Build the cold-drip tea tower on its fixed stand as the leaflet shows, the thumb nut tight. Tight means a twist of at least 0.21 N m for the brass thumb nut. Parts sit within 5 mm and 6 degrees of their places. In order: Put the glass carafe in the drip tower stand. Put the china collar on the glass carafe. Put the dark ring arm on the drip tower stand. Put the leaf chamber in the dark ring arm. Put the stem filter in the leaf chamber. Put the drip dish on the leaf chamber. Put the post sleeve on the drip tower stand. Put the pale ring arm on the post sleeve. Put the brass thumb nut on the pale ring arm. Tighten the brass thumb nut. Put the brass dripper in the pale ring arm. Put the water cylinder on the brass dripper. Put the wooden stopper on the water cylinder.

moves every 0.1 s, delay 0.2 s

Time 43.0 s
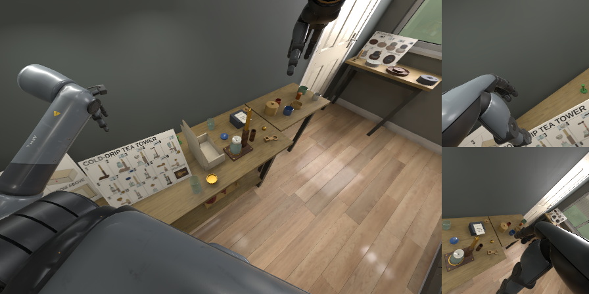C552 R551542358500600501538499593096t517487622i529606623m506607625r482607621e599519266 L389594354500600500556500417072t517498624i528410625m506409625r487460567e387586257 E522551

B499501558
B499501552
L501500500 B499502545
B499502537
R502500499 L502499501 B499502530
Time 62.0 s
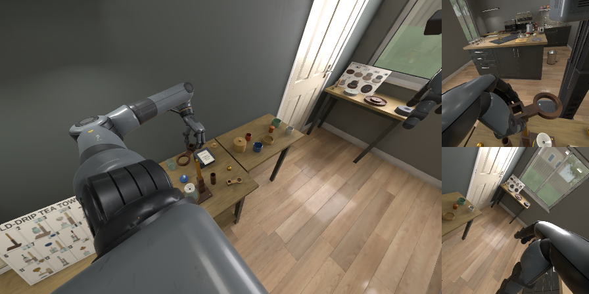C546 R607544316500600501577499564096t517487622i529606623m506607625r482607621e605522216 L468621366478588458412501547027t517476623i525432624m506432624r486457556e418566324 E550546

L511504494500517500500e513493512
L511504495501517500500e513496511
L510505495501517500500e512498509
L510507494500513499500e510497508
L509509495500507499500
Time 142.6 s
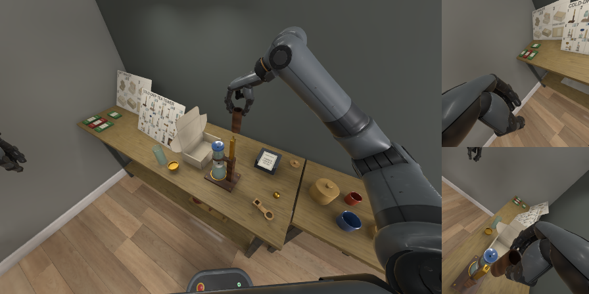C546 R516570360498600497414500552028t516524623i526569625m506567624r486543556e594569298 L345590316500600500569500427020t517471624i525435624m506435625r487459567e375564210 E496546

R497503494
R495507489
R495511488
R496513491
R498513495
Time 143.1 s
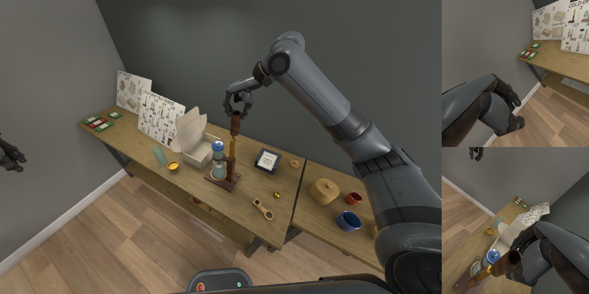C546 R515572357498600498414500552028t516524623i526569625m506567624r486543556e595570298 L345590316500600500569500427020t517471624i525435624m506435625r487459567e375564210 E496546

R499510499
R500506500
hold
hold
hold
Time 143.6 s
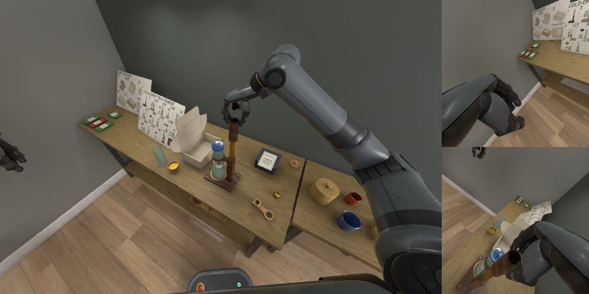C546 R514577355498600497414500552028t516524623i526569625m506567624r486543556e596573296 L345590316500600500569500427020t517471624i525435624m506435625r487459567e375564210 E496546

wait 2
R500501500499500499500
R500503500t503519496m500493498
R500505500
R500505500
R500504500
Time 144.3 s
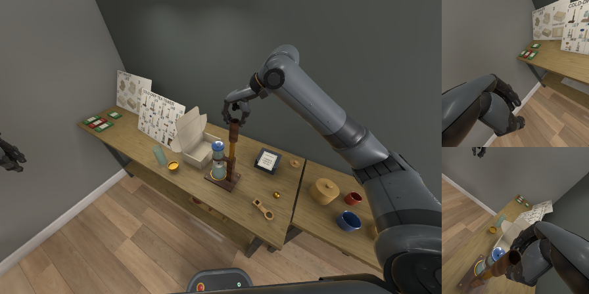C546 R514578355499600497414501552028t516524623i526569625m506567624r486543556e596573296 L345590316500600500569500427020t517471624i525435624m506435625r487459567e375564210 E496546

R500504500
hold
hold
hold
R500508499
R500517499
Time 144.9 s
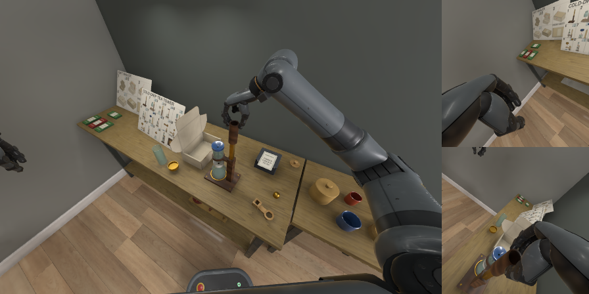C546 R514580355499600497414501552028t517524624i526569625m506567624r486543556e596574295 L345590316500600500569500427020t517471624i525435624m506435625r487459567e375564210 E496546

R501524500
R501528500
R500530499
R500530499
R500527499500500501500
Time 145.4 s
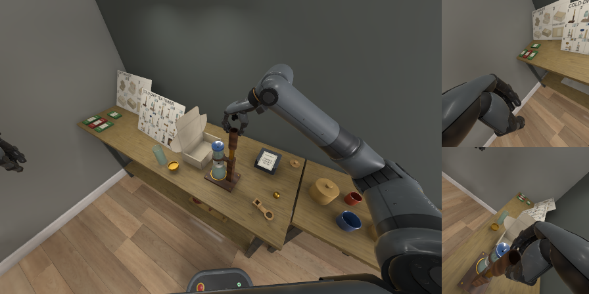C546 R514590355499600496414501551028t517524624i526569625m506567624r486543556e597579292 L345590316500600500569500427020t517471624i525435624m506435625r487459567e375564210 E496546

R500524499
R500519499
R500513499
R500507499
hold
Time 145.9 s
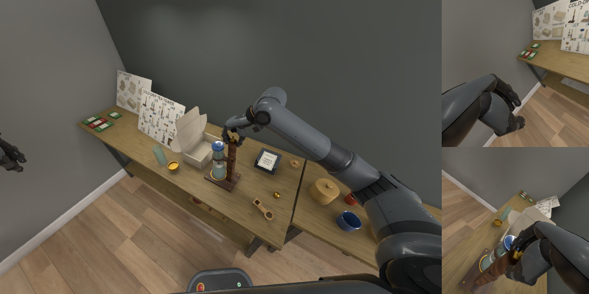C546 R514604355498600496414501552028t517524624i526569625m506567624r486543556e598585288 L345590316500600500569500427020t517471624i525435624m506435625r487459567e375564210 E496546

hold
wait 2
R501501499
R501502499
R500503499
R500503499
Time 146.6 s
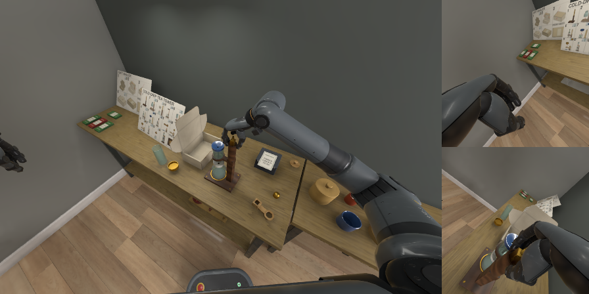C546 R514606355498600496414500551028t516524624i526569625m506567624r486543556e598586287 L345590316500600500569500427020t517471624i525435624m506435625r487459567e375564210 E496546

R501503499
R501504499
hold
hold
R500500500500500500500
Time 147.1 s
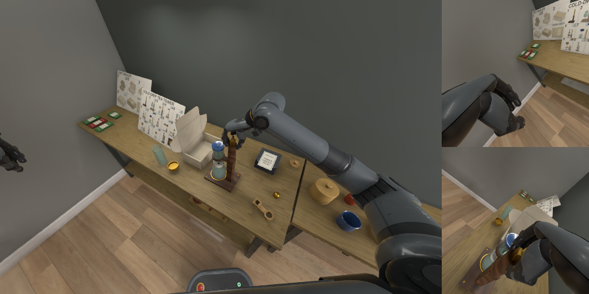C546 R514607355498600497414500551028t516524624i526569625m506567624r486543556e598586287 L345590316500600500569500427020t517471624i525435624m506435625r487459567e375564210 E496546

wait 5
R501501499t501511497i499493498m500495498
Rt500502500i500499500m500499500
Rt500499500i500501500m500501500
Rt500498500i500501500m500501500
Rt500498500i500502500m500502500
Rt500497500i500502500m500502500
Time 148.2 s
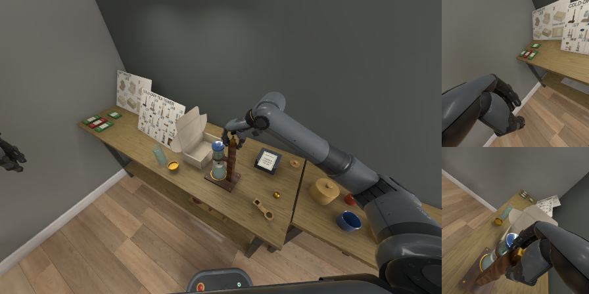C546 R514607355498600497414500551030t516523624i526571625m506568625r486543556e598586287 L345590316500600500569500427020t517471624i525435624m506435625r487459567e375564210 E496546

Rt500494500i501507500m500508500r500499503
Rt501491500i501510500m500513500r500498506
Ri501507500m500510500r500497506
Rm500505500r500498507
hold
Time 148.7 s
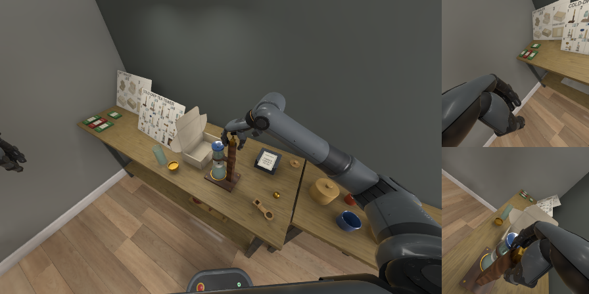C546 R514607355498600497414500551044t516517624i526578625m506577625r487542559e598586287 L345590316500600500569500427020t517471624i525435624m506435625r487459567e375564210 E496546

Rm500499500r500500504
hold
hold
R500487500t500499500i500501500m500501500
R500474500t500496500i500504500m500504500
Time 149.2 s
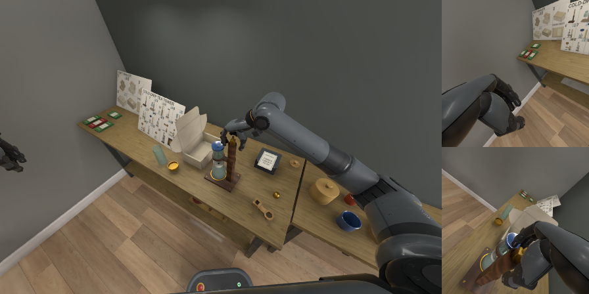C546 R514607355498600497414500551052t517512624i527581625m506581625r487540567e598586287 L345590316500600500569500427020t517471624i525435624m506435625r487459567e375564210 E496546

R500466500
R501463498500499499500t500497500
R508463490498494499500
R518468479497488499500
R527480469496484499500
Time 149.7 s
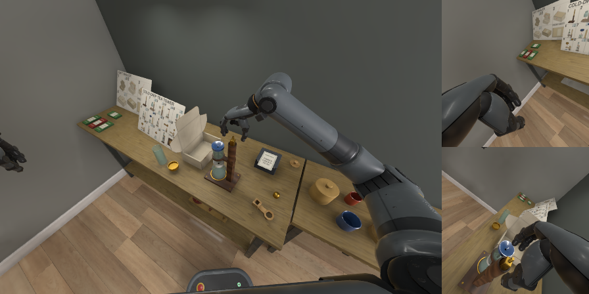C546 R515591354499600497413501550059t517509624i527585625m506585625r487540567e598581291 L345590316500600500569500427020t517471624i525435624m506435625r487459567e375564210 E496546

R532491463496483499500
R534499460496483498500
R533506460495482497500
R529517464495482497500
R525529469496482497500
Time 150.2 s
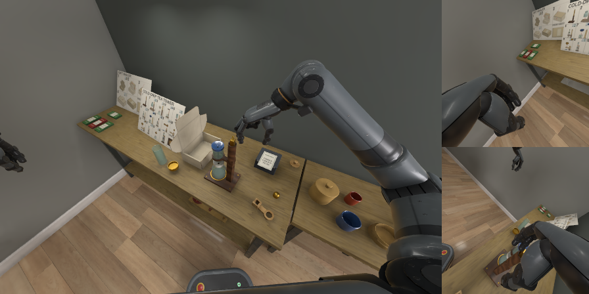C546 R530584335504600491403506522060t517509624i527585625m506585625r487540567e607577284 L345590316500600500569500427020t517471624i525435624m506435625r487459567e374564210 E496546

R518541478496482497500
R510549487496482497500
R503553495496483496500
R499554499497483496500
R498554500498482496500
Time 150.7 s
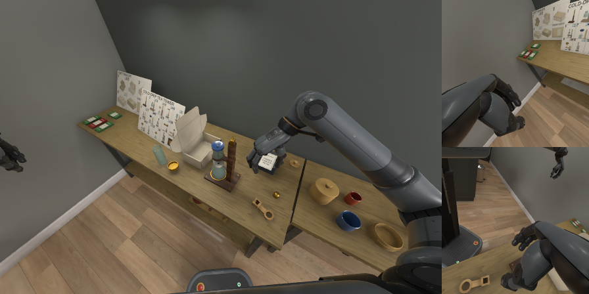C546 R540604323513598487402512487060t517509624i527585625m506585625r487540567e613582272 L345590316500600500569500427020t517471624i525435624m506435625r487459567e374564210 E496546

R499553499499482496500
R499552499499483496500
R499551499499483496500
R499549499500483497500
R498546499500484497500
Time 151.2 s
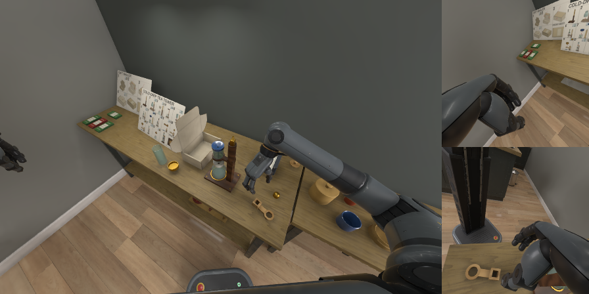C546 R540634322525596489413517455060t517509624i527585625m506585625r487540567e606590275 L345590316500600500569500427020t517471624i525435624m506435625r487459567e375564210 E496546

R499540499500487497500
R499534499501489497500
R499526500501493498500
R500518500501497499500
R501510500
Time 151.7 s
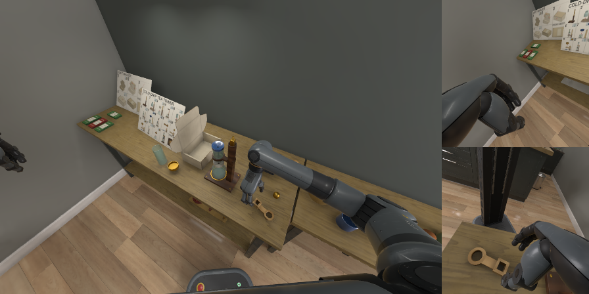C546 R540656322532594496428522434060t517509624i527585625m506585625r487540567e598596279 L345590316500600500569500427020t517471624i525435624m506435625r487459567e375564210 E496546

R500503499500499500500
hold
hold
R504510501500501501500t500503500i500499500m500497500
R508519501t500505500i500497500m500495500
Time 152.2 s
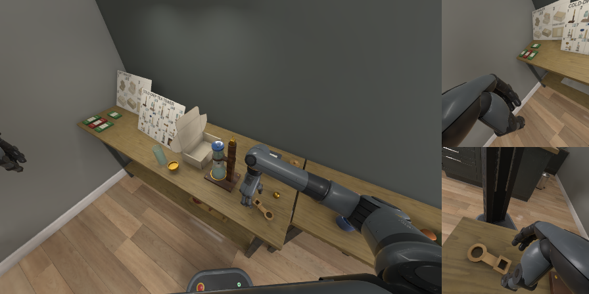C546 R540660322533594497430522432060t517509624i527585625m506585625r487540567e596597279 L345590316500600500569500427020t517471624i525435624m506435625r487459567e375564210 E496546

R508521500t500505500m500495500
R507518500501501500500t500504500i500497500
R505515499t500501500i500500499
R504511499t500507499i500497499m500496499r500500499
R502506500t500501500i500499500m500499500r500501500
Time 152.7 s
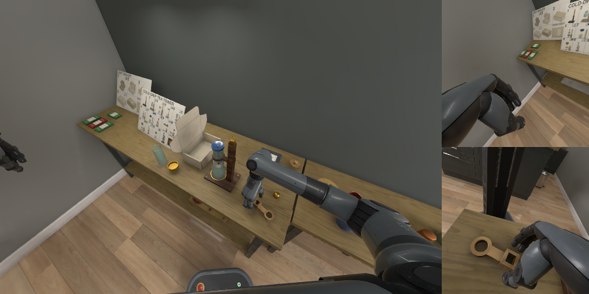C546 R543669322532595496429522433051t517514624i527582625m506580625r487540567e596599277 L345590316500600500569500427020t517471624i525435624m506435625r487459567e374564210 E496546

Rt500507499i500496500m500496499r500500499
Rt500497500i500499500m500502500r500500501
Rm500503501
hold
hold
Rt500505500i500495500m500497501
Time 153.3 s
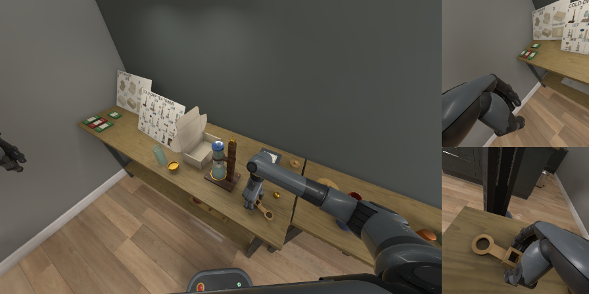C546 R544671322532595497429522433045t517516623i526579624m506577624r487540567e596600277 L345590316500600500569500427020t517471624i525435624m506435625r487459567e375564210 E496546

Rm500496500
hold
Rt500504500i500496500m500495500
Rt500503500i500496500
Rt500503500i500496500m500496500
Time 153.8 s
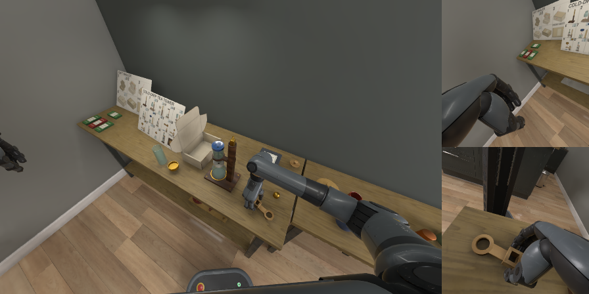C546 R544672322532595497429522433038t517519623i526574624m506574624r487540567e596600277 L345590316500600500569500427020t517471624i525435624m506435625r487459567e375564210 E496546

Rt500503500i500496500m500496500
Rt500504500i500496500m500495500
Rt500499500i500496500m500501500
Rt500502500i500499500m500499500
Rt500510498i500497499m500496498r500500498
